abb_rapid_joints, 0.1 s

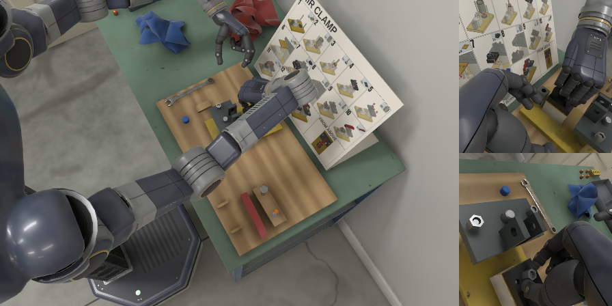R joints -14 58 4 33 33 -98 -107, 553 14 103, 6 4 -100, -51 86 0, 3, tips 15 33 124, 16 60 126, 6 43 74, -10 40 66, -21 39 59. L joints 38 62 -74 43 120 -75 -29, 565 149 159, -46 -62 -64, -80 60 0, 53, tips 15 -13 125, 24 -81 126, 7 -81 126, -10 -40 66, -21 -39 59. Torso joints 697. Base. Camera 267 -411 1049, 16 33 -93, 88 -48 -2
T_ROB_R: MoveAbsJ [-14.5,57.5,4.0,33.1,33.4,-98.1,-106.8], vmax, fine, tool0;
T_ROB_R: g_MoveTo 3.5;
T_ROB_R: Set_thumb [15.1,33.3,124.1];
T_ROB_R: Set_index [15.8,60.2,125.8];
T_ROB_R: Set_middle [6.3,43.3,74.0];
T_ROB_R: Set_ring [-10.3,39.8,66.1];
T_ROB_R: Set_little [-21.3,39.4,59.2];
T_ROB_L: MoveAbsJ [38.1,62.3,-73.9,43.1,120.4,-75.1,-29.5], vmax, fine, tool0;
T_ROB_L: g_MoveTo 52.8;
T_ROB_L: Set_thumb [15.2,-12.8,124.6];
T_ROB_L: Set_index [23.8,-80.6,125.6];
T_ROB_L: Set_middle [6.6,-80.7,125.9];
T_ROB_L: Set_ring [-9.7,-40.1,66.1];
T_ROB_L: Set_little [-21.4,-38.8,59.5];
Set_torso [696.7];
Set_base [0.0,0.0,0.0];

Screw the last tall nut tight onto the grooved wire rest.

T_ROB_R: MoveAbsJ [-14.5,56.7,4.3,34.4,33.3,-97.8,-105.5], vmax, fine, tool0;
T_ROB_R: g_MoveTo 0.0;
T_ROB_R: Set_thumb [14.7,35.9,124.0];
T_ROB_R: Set_index [15.8,59.2,125.8];
T_ROB_R: Set_middle [6.6,43.4,74.3];
T_ROB_R: Set_ring [-10.4,39.8,66.3];
T_ROB_R: Set_little [-21.1,39.5,59.2];
T_ROB_L: g_MoveTo 53.3;
T_ROB_L: Set_thumb [15.3,-12.9,124.7];
T_ROB_L: Set_index [23.8,-80.8,125.6];
T_ROB_L: Set_middle [6.6,-80.8,125.9];
T_ROB_L: Set_ring [-9.8,-40.1,65.8];
T_ROB_L: Set_little [-21.2,-38.8,59.5];
Set_base [0.0,0.1,0.0];
